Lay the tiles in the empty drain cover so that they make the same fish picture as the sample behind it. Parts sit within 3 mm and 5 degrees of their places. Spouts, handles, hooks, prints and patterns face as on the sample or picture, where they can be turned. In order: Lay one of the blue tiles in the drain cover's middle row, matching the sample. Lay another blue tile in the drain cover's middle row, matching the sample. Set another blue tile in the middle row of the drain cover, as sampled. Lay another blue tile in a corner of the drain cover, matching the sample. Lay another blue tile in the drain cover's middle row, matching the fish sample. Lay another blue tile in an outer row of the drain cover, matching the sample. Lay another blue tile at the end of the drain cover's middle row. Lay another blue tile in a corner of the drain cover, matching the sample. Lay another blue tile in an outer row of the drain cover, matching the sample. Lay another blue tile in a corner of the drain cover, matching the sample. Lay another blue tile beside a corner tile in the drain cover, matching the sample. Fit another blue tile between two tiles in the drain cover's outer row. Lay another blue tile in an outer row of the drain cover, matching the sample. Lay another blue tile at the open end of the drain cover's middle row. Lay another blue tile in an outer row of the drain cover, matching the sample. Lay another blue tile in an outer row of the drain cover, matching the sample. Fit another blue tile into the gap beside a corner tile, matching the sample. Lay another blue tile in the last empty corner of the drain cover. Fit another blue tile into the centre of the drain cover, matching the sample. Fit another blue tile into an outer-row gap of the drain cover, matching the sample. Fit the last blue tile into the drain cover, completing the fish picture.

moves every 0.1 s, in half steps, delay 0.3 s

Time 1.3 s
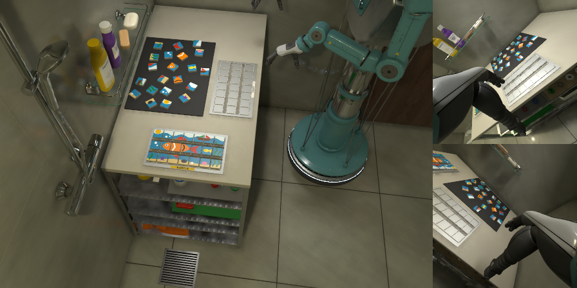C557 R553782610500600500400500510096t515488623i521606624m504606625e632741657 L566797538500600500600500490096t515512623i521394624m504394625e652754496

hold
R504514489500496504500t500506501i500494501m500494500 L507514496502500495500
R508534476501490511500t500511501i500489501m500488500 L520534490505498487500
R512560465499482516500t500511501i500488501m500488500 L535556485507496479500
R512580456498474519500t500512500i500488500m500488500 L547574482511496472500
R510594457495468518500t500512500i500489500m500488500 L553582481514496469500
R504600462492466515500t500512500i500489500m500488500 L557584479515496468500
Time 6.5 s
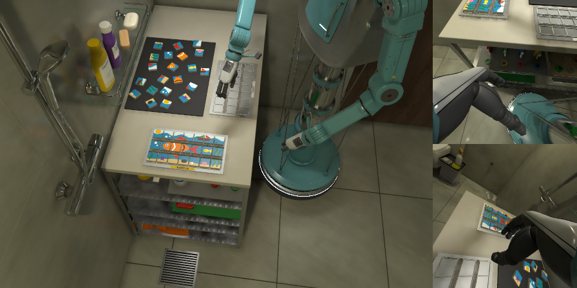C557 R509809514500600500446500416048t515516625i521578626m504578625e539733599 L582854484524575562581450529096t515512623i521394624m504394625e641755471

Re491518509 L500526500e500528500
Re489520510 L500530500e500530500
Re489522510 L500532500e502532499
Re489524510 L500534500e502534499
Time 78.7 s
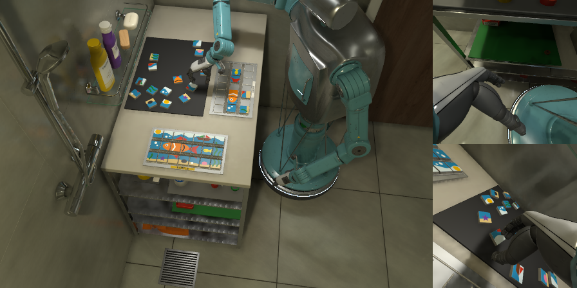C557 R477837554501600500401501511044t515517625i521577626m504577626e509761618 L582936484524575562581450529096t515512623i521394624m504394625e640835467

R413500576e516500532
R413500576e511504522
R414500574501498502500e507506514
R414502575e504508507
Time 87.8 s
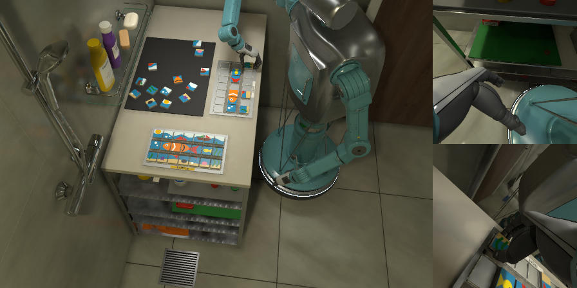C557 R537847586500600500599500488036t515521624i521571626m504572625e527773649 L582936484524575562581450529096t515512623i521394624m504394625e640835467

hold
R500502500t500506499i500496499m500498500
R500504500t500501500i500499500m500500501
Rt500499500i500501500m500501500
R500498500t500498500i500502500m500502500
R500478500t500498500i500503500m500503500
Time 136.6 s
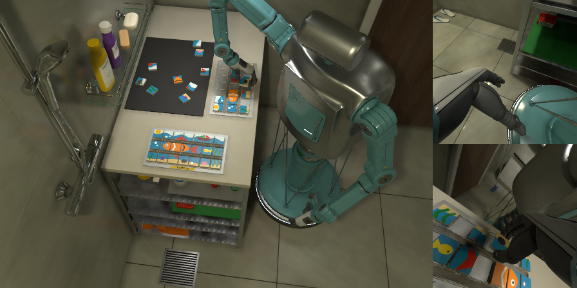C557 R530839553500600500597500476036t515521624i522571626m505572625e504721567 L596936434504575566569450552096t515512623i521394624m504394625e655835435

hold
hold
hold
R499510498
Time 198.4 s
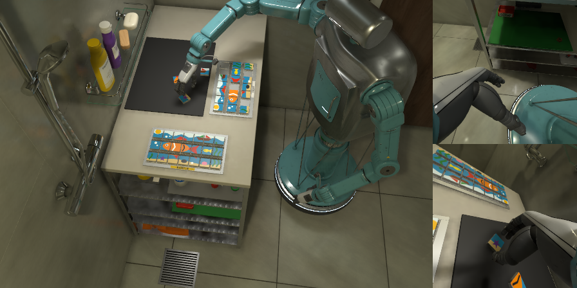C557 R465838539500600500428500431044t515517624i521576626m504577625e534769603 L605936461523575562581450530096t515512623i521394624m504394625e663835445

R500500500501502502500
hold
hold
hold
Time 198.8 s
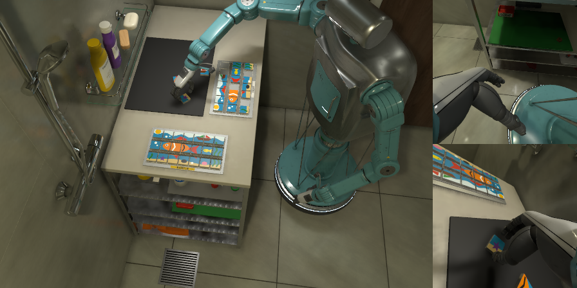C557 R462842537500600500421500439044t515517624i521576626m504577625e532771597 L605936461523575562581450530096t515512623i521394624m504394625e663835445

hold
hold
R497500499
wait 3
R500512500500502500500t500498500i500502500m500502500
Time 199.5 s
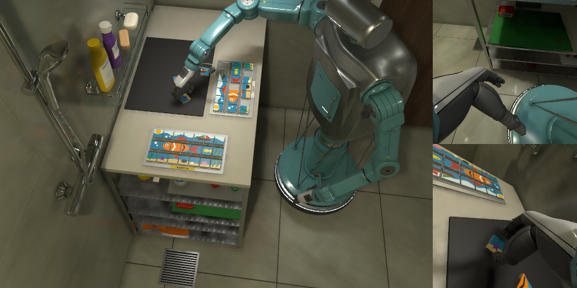C557 R462842537500600500420500440044t515517624i521576626m504577625e532771597 L605936461523575562581450530096t515512623i521394624m504394625e663835445

R500524500
R500528500500502500500
R500522500
R500512500
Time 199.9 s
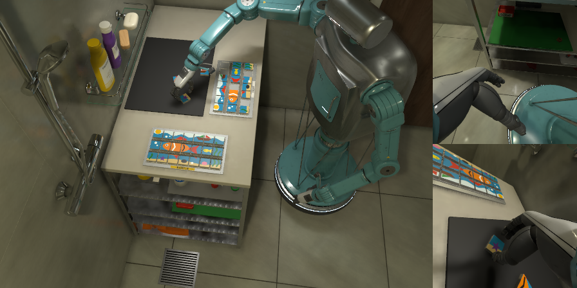C557 R461843537500600500420500440045t515517624i521577626m504577625e532771597 L605936461523575562581450530096t515512623i521394624m504394625e663835445

R500504500
hold
hold
Rt500506500i500495500m501494500
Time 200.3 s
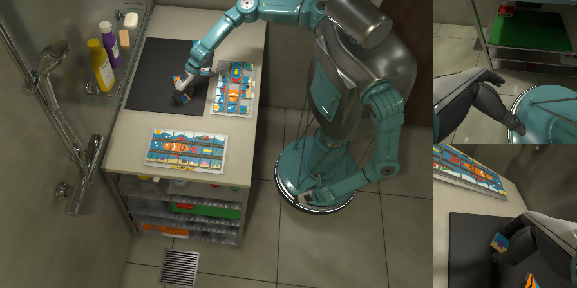C557 R461848537500600500419500441048t515515624i521578625m504579625e531774596 L605936461523575562581450530096t515512623i521394624m504394625e663835445

R500502500m501490500
Ri500495500m500495500
R500496500t500504500i500495500m500498500
R500480500t500501500i500499500
R503462501500502500500t500504499i500497499m500497499e500474509
R523456498500510500500t501508499i500495499m500496499e504460522
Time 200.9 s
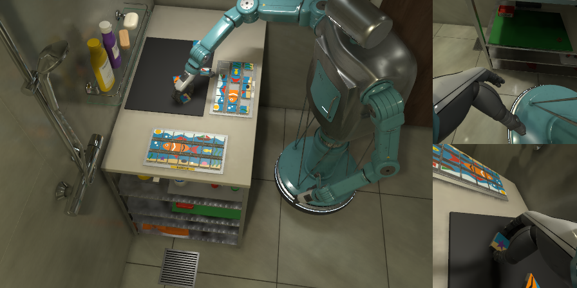C557 R461848537500600500419500441038t515520624i521573625m504572626e531774596 L605936461523575562581450530096t515512623i521394624m504394625e663835445

R549462496500520500500t501510498i500494499m500495499
R579474493499528498500t501510498
R597482493499530498500t500511498i500494499m500495499
R606492493500532500500
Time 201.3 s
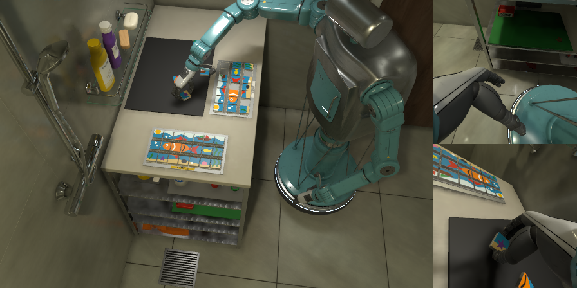C557 R463842537500600500418500443037t515520624i521572625m504572625e532769598 L605936461523575562581450530096t515512623i521394624m504394625e663835445

R607498490500532500500i500493499
R608500489499530498500e505504511
R608500489499530498500e499502498
R607500490499530498500e494506487
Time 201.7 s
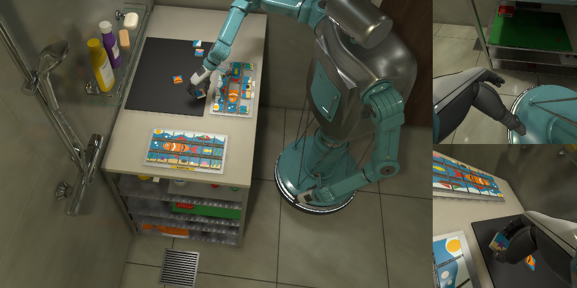C557 R482838535500600500408500461036t515521624i521572625m504572626e535765607 L605936461523575562581450530096t515512623i521394624m504394625e663835445

R607502490501532497500
R609506491501532497500
R607510490502530499500
R590524492502528499500e482532444
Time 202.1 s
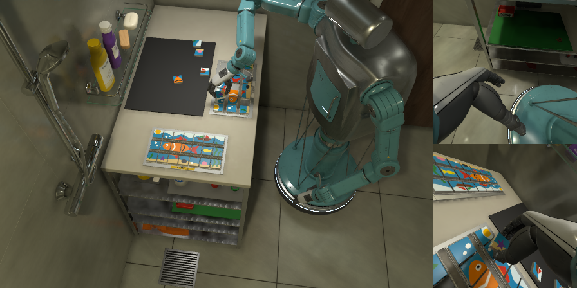C557 R504837533499600499402499483036t515521624i521571625m504571626e536767608 L605936461523575562581450530096t515512623i521394624m504394625e663835445

R565532493501526497500e486534444
R536524496501516497500
R515512499
R503502501
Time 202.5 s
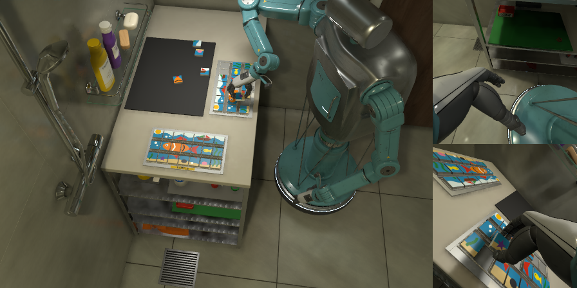C557 R525840532499600500400499505035t515521624i521571625m504571626e532772599 L605936461523575562581450530096t515512623i521394624m504394625e663835445

R500500500
hold
hold
R497510499
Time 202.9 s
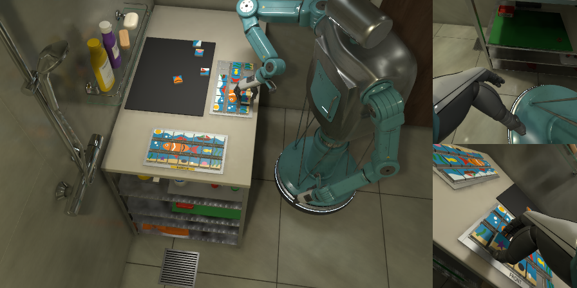C557 R530843531500600500401500512035t515521624i521571625m504571626e531776595 L605936461523575562581450530096t515512623i521394624m504394625e663835445

R497522499
R498526501
R500522500
R500514500
hold
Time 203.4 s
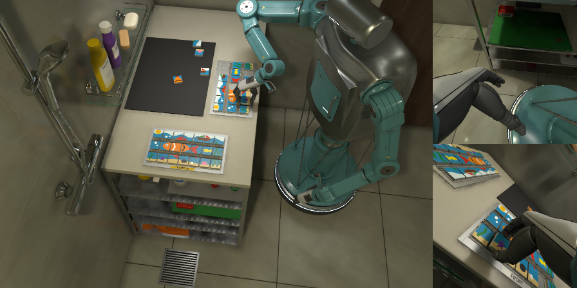C557 R530845531500600500401500512035t515521624i521571625m504571626e532777594 L605936461523575562581450530096t515512623i521394624m504394625e663835445

hold
R500504500t500505499i500497499m500498499
Rt500501500i500500501m500500501
Rt500499500i500501500m500501500
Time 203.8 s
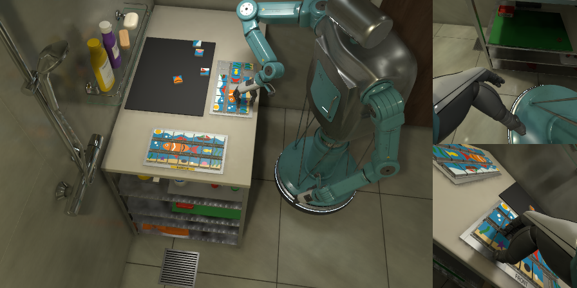C557 R530848531500600500401500512035t515521624i521571625m504571625e532779594 L605936461523575562581450530096t515512623i521394624m504394625e663835445

R500498500t500499500i500502500m500502500
R500482500t500498500i500502500m500503500
R497462504t500498500i500503500m500504500
R490454520500512500500i500503500m500504500e501470520
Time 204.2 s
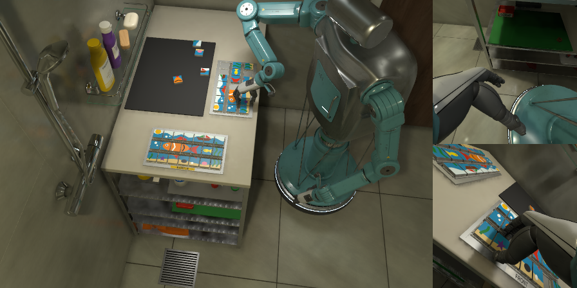C557 R530848531499600500401499512038t515519624i521572626m504571626e532779594 L605936461523575562581450530096t515512623i521394624m504394625e663835445

R476458541500526500500e506470530
R460470564500536500500m500501500e515476548
R453484581500540500500e524486562
R447492588500540500500e529486568
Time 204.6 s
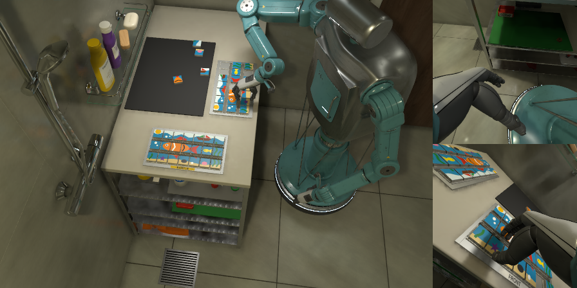C557 R529842533500600500401500515043t515517624i521575626m504575625e532775596 L605936461523575562581450530096t515512623i521394624m504394625e663835445

R447498588500540500500
R447500588502540499500
R447500588502540499500
R447500588501538502500
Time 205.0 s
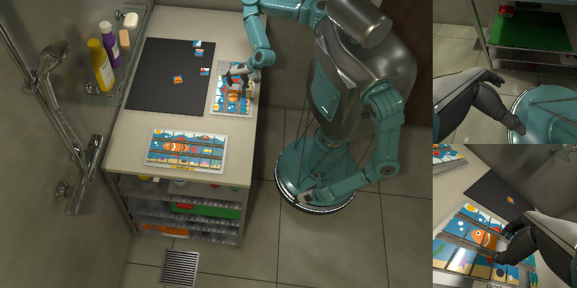C557 R519837548500600500409500541045t515517624i521576626m504577625e536771608 L605936461523575562581450530096t515512623i521394624m504394625e663835445

R447500588501538502500t500501500e527492536
R447500588500540500500e520488528
R447500588500540500500
R447500588501540502500
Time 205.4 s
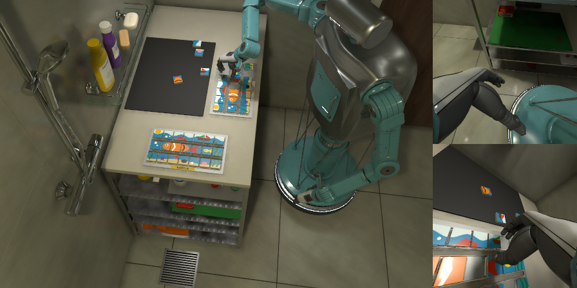C557 R508837567500600500424500565045t515517624i521576626m504577625e543770619 L605936461523575562581450530096t515512623i521394624m504394625e663835445

R447500588501540502500
R447500588500540500500
R447500588500538500500
R447500588503538501500e495496494
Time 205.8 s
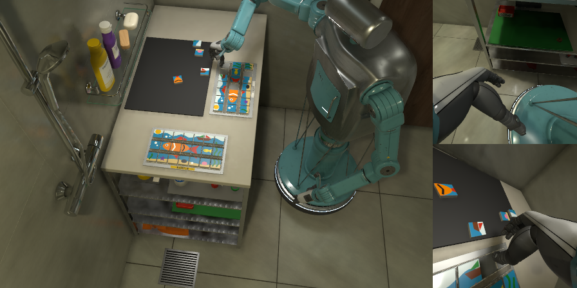C557 R497837586500600500447500584044t515518624i521576626m504577625e547769624 L605936461523575562581450530096t515512623i521394624m504394625e663835445

R447500588503540501500e485496483
R445502587501540502500
R448510585501538502500
R457522572501536502500
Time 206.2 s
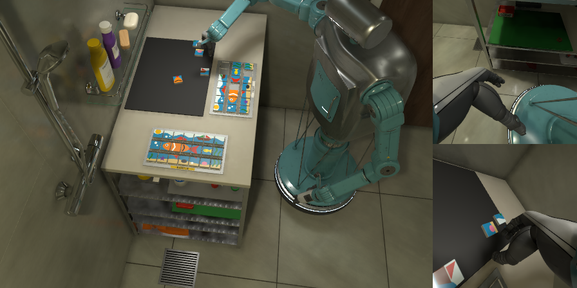C557 R486837604500600500473501596044t515518624i521576626m504577625e547769625 L605936461523575562581450530096t515512623i521394624m504394625e663835445

R466530554501532502500
R483524528502520499500
R494510510
hold
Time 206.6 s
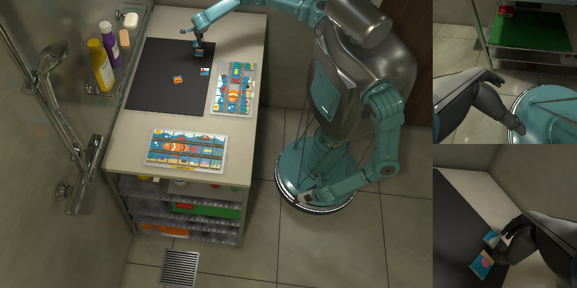C557 R475840622500600499501501600044t515518624i521576626m504577625e542771618 L605936461523575562581450530096t515512623i521394624m504394625e663835445

R501500502501500502500
hold
R500500500
R499506498t500498500i500502500m500502500
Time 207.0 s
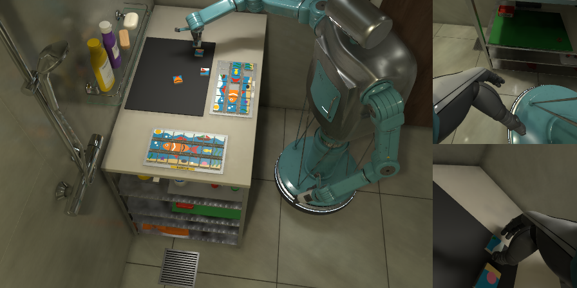C557 R473842625501600500510500600044t515518624i521576626m504577625e539773613 L605936461523575562581450530096t515512623i521394624m504394625e663835445

R499516498
R500524500t500498500
R500524500
R500518500
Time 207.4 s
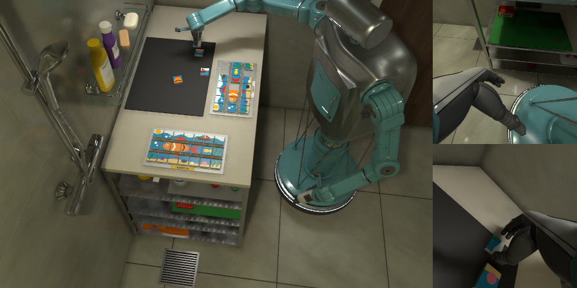C557 R473843626500600500510500600044t515517624i521576626m504577625e539773614 L605936461523575562581450530096t515512623i521394624m504394625e663835445

hold
hold
hold
hold
